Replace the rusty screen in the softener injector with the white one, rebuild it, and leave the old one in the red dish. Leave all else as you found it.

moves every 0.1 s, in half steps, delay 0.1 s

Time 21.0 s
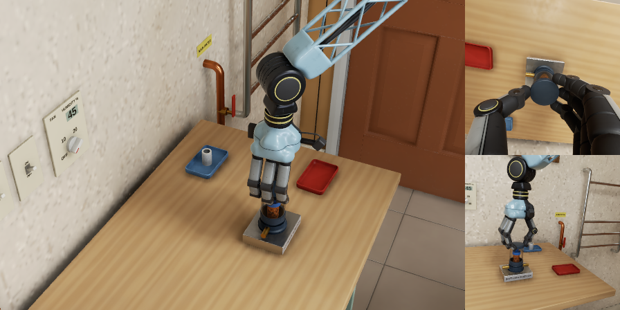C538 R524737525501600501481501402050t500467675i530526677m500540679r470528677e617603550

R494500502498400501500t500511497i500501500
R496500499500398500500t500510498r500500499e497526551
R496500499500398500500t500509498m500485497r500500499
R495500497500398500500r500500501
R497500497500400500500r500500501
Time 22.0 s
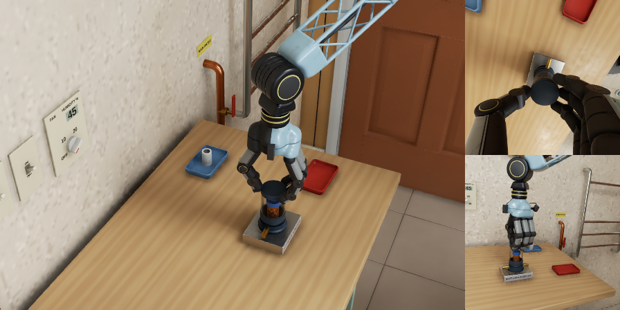C538 R523737525500600500600500494051t500467675i530527677m500541679r470529677e615616570

R500492500
hold
R502498499500500500500
hold
hold
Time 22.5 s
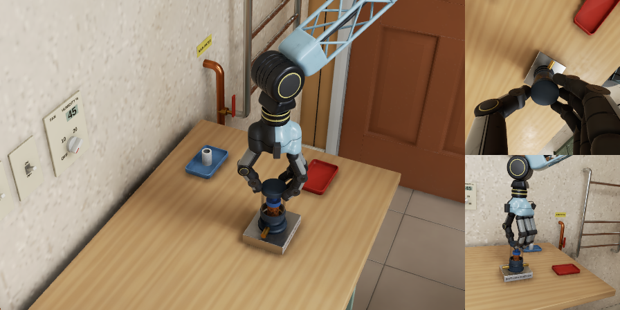C538 R523736524500600500600500502051t500467675i530527677m500541679r470529677e615615571

hold
hold
R500486500
R501470502
R501448502e520482504
R503434501498500501500
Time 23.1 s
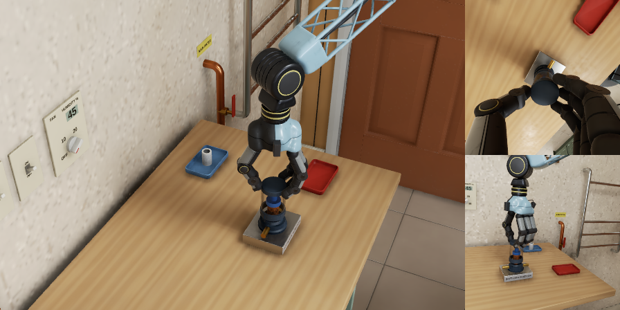C538 R523733524500600500600500502051t500467675i530527677m500541679r470529677e616614570

R502426499498502501500
R508428498500506500500
R518444492500518500500
R534462489500530500500
R544484486500538500500
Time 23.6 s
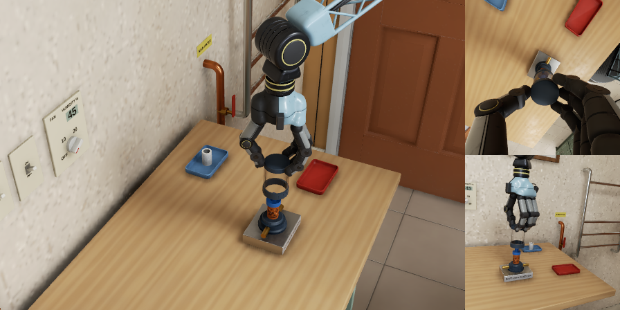C538 R525716524499600500600501494051t500467675i530527677m500541679r470529677e626605568

R548500485500540500500
R545516484499540498500
R546524485499540498500
R545534484499540498500
R547542483500540500500
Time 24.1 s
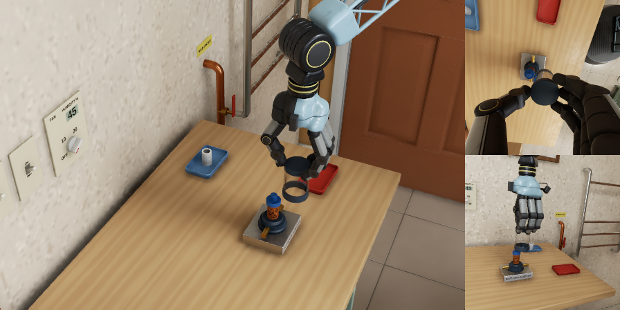C538 R536717520500600500593500463051t500467675i530527677m500541679r470529677e631598563

R545556484500540500500
R544570486500538500500
R538590486497534499500
R532600488497528499500
R521592493500518500500e461528498
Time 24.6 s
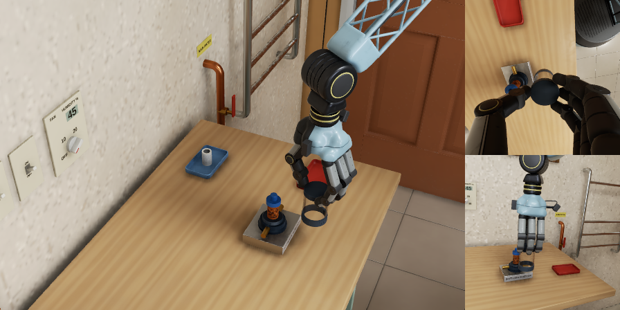C538 R548736516500600500573500431051t500467675i530527677m500541679r470529677e629597557

R511572496
R504546499500502500500
R500528500
hold
hold
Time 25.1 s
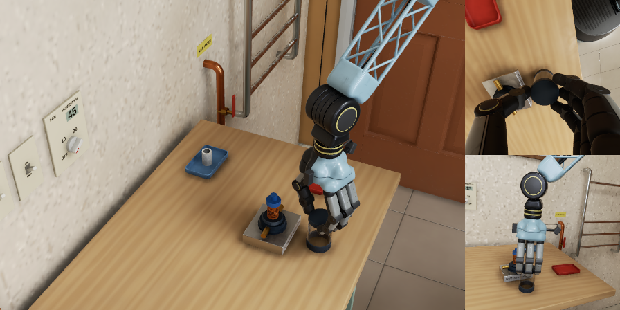C538 R550750515500600500569500427051t500467675i530527677m500541679r470529677e623601557

hold
R500502500
Rt500507498m500489498r500501500
Rt500502500m500496500r500501500
R500504500t500499500m500501500
Ri500501500
Rt500499500i500502500r500501500
Rt500499500i500502500m500501500r500501500
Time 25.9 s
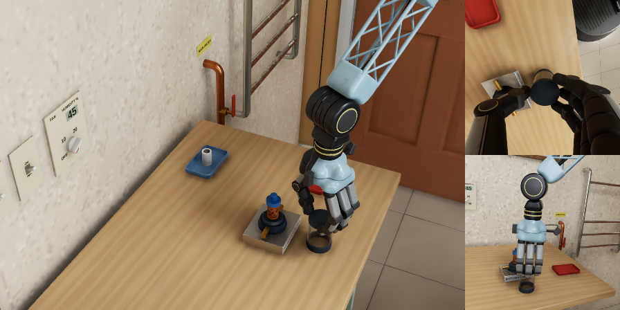C538 R550751515500600500569500427054t500466676i530527677m500543679r470529677e623602557

Rt500497500i500504500m500503500r500503500
Rt500491500i500509501m500506500r500509501
R500498500t500491500i500511501m500506499r500510501
R500490500i500509501m500502499
R498478501t500497500m500499499r500504500
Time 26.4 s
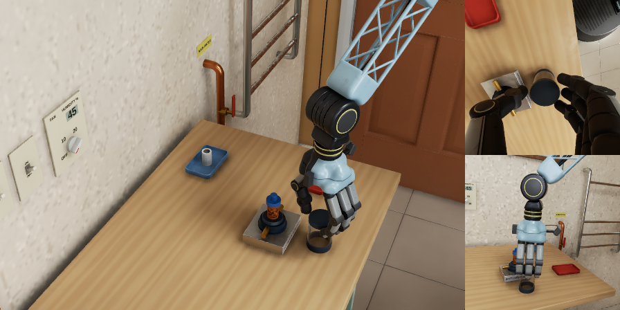C538 R550751515500600500569500427067t500458676i530537678m500548678r470538678e623602557

R492458502i500503500m500497500r500502500
R483440507m500497500
R462434514m500497500r500501500
R442438521m500497500
R421452527m500497500
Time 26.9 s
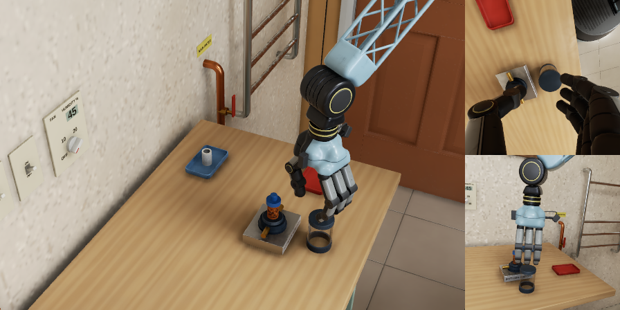C538 R545738517500600500569500427065t500457676i530541678m500545678r470541678e627598557

R415464529m500497500
R419484528
R430500524
R455512516
R477516507
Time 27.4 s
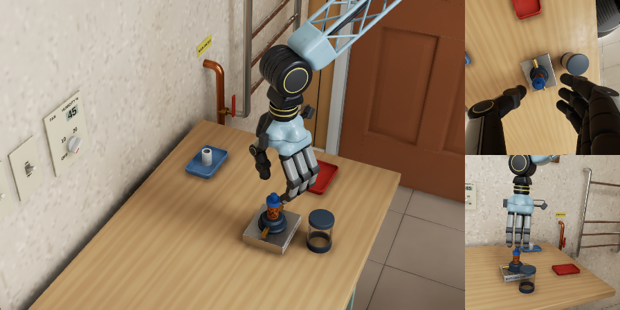C538 R524733524501600500569499427062t500456676i530542678m500542678r470541678e618607561

R494512500
hold
hold
hold
hold
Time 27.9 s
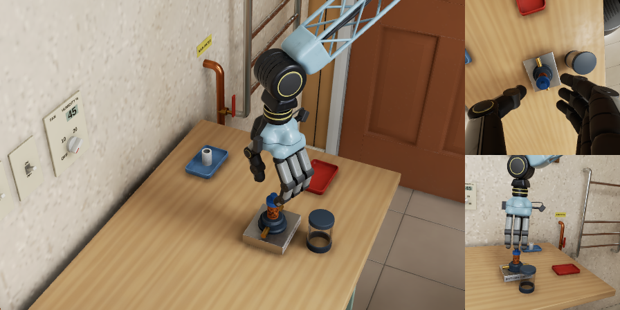C538 R524735524500600500569500427062t500457676i530542678m500542678r470541678e617608560

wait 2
R501512502t500503500i500497500m500497500r500497500
R501526502t500507500i500493500m500493500r500493500
R501538502t500510500i500490500m500490500r500490500
R501540502t500511500i500489500m500489500r500489500
R500534500t500512500i500488500m500488500r500489500
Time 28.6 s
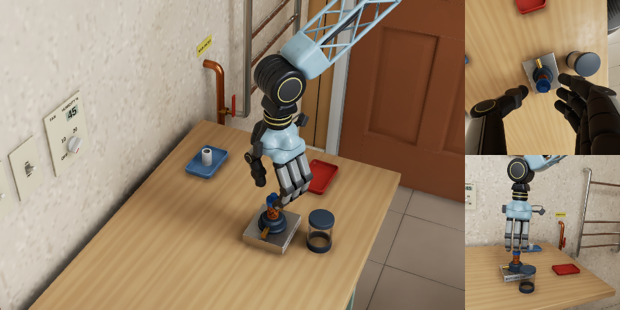C538 R524740525500600500569500427048t500463676i530534678m500534678r470534678e615610561

R500526500t500501500i500499500m500499500r500499500
R500514500t500504499i500498499m500498499r500498499
Rt500501500i500498500m500498500r500499500
Rt500504500i500495500m500495500r500496500
Rt500504500
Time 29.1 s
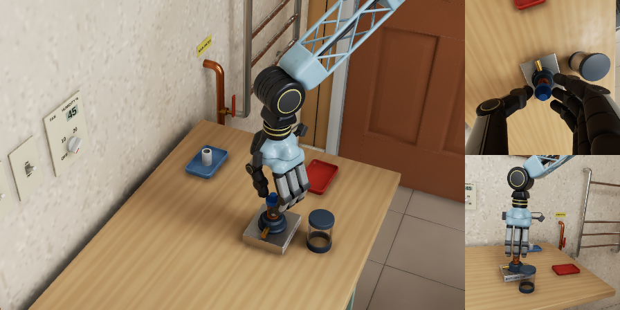C538 R524745525500600500569500427034t500470675i530527678m500528678r470528677e613612561

Rt500504500i500497500m500499500r500496500
Rt500501500i500501500r500501500
Rt500503499i500499500m500497499r500500499
Rt500503499m500495499
Rt500505499i500497500m500494499r500498500
